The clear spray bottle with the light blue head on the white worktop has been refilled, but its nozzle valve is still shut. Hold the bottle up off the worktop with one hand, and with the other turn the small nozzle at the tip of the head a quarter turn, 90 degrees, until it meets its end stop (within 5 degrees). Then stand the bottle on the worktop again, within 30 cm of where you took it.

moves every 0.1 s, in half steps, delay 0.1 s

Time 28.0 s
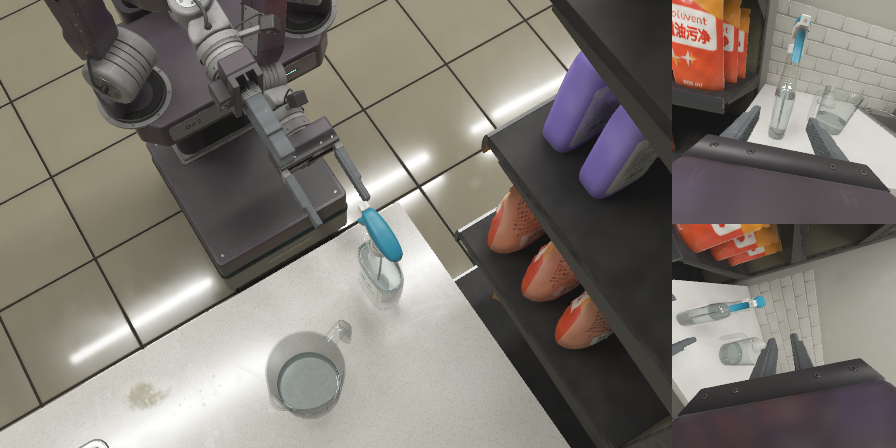C568 R480769380551517416510401486024e387762464 L498824382551514415414500449079e471767481

hold
hold
hold
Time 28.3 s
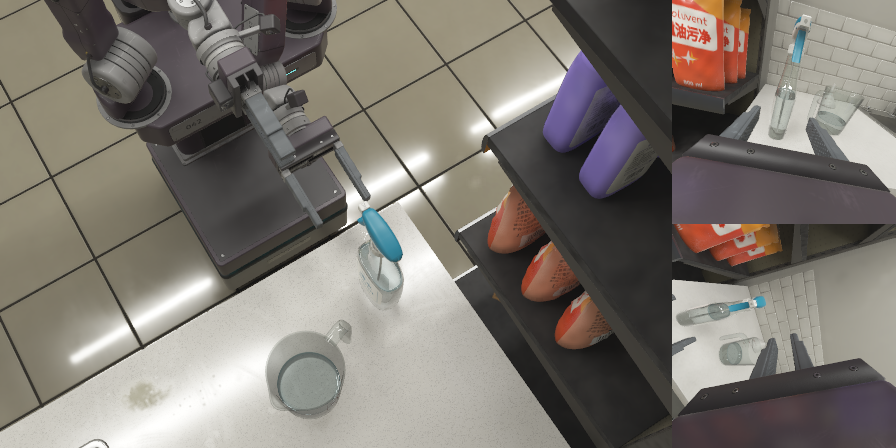C568 R480769380551517416510401486024e387762464 L498824382551514415414500449079e471766481

done
